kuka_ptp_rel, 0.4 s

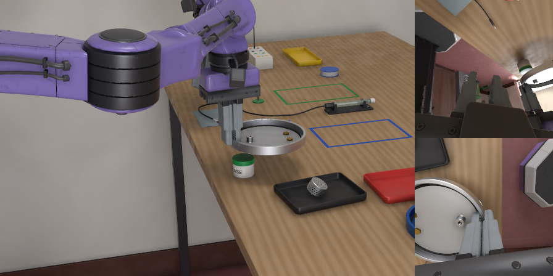R joints 83 28 93 84 49 109 108, 550 -94 81, 0 -1 -100, -100 -6 0, 5. L joints 114 24 39 71 8 -81 71, 560 120 117, -25 -50 -83, 62 -74 26, 22. Torso joints 713. Camera 240 -1170 534, 22 90 -38, 97 -26 -4

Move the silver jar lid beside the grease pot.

R: PTP_REL {A1 0.14, A2 -6.08, A3 -0.39, A4 -3.57, A5 0.37, A6 -0.44, A7 -12.72}
R: GRIP(0.0)
L: PTP_REL {A1 -0.03, A2 -0.06, A3 0.01, A4 -0.06, A5 0.02, A6 -0.02, A7 0.03}
